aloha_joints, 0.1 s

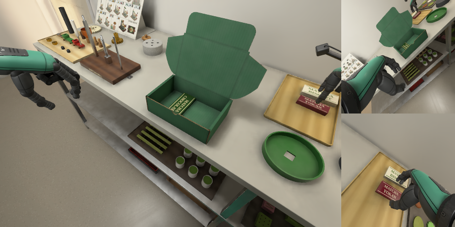R joints 40 53 -14 78 30 -78 41, 573 -540 915, 0 1 -100, 73 -68 -1, 61, tips 15 9 124, 23 87 126, 7 83 125, -10 40 66, -22 39 60. L joints 22 55 10 126 86 -90 -14, 414 252 1046, 6 -6 -100, -64 76 -9, 40, tips 15 -20 124, 23 -74 125, 6 -74 125, -10 -40 66, -21 -39 59. Torso joints 253. Base. Head 0 41. Camera 133 0 1304, 67 0 -74, 0 -100 0
[0.392, 0.967, 0.173, 2.198, 1.501, -1.566, -0.237, 0.41, 0.015, -0.020, 0.124, 0.023, -0.074, 0.125, 0.006, -0.074, 0.125, -0.010, -0.040, 0.066, -0.021, -0.039, 0.059, 0.706, 0.929, -0.240, 1.368, 0.530, -1.360, 0.713, 0.63, 0.015, 0.009, 0.124, 0.023, 0.087, 0.126, 0.007, 0.083, 0.125, -0.010, 0.040, 0.066, -0.022, 0.039, 0.060, 0.253, 0.000, 0.000, 0.000, -0.001, 0.722]

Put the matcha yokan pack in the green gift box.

[0.391, 0.967, 0.174, 2.198, 1.501, -1.567, -0.237, 0.41, 0.015, -0.019, 0.124, 0.023, -0.075, 0.126, 0.006, -0.075, 0.125, -0.010, -0.040, 0.065, -0.021, -0.039, 0.059, 0.668, 0.919, -0.241, 1.361, 0.518, -1.319, 0.729, 0.60, 0.015, 0.011, 0.124, 0.023, 0.084, 0.126, 0.007, 0.082, 0.125, -0.010, 0.040, 0.065, -0.022, 0.039, 0.060, 0.253, 0.000, 0.000, 0.000, 0.000, 0.722]
